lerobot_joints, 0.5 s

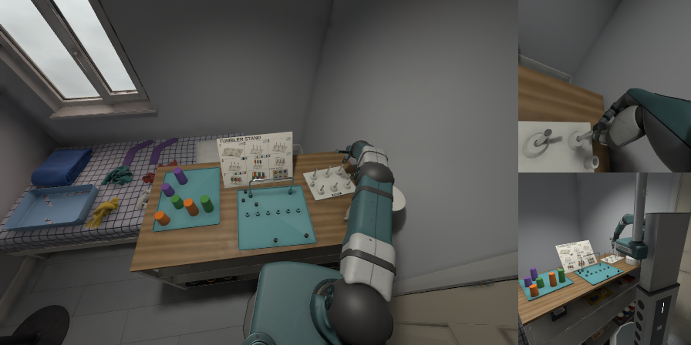R joints 13 81 42 19 0, 813 -158 137, 0 0 -100, 97 -23 0, 4, tips 15 34 124, 16 61 126, 7 45 63. Torso joints 815. Base. Camera 13 187 959, 60 12 -79, 20 -98 0
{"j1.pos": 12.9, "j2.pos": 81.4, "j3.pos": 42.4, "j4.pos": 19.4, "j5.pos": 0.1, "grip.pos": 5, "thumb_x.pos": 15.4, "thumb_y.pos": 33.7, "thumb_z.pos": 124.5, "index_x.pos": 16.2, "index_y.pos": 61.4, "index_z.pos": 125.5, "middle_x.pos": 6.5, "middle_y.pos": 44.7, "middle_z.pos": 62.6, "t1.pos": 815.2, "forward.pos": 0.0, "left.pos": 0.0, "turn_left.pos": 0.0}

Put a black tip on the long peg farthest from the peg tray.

{"j1.pos": 13.2, "j2.pos": 83.1, "j3.pos": 40.0, "j4.pos": 19.8, "j5.pos": 0.1, "grip.pos": 0, "thumb_x.pos": 16.2, "thumb_y.pos": 43.9, "thumb_z.pos": 121.7, "index_x.pos": 17.6, "index_y.pos": 51.2, "index_z.pos": 122.5, "middle_x.pos": 6.5, "middle_y.pos": 44.8, "middle_z.pos": 62.5, "t1.pos": 815.1, "forward.pos": 0.0, "left.pos": 0.0, "turn_left.pos": 0.0}
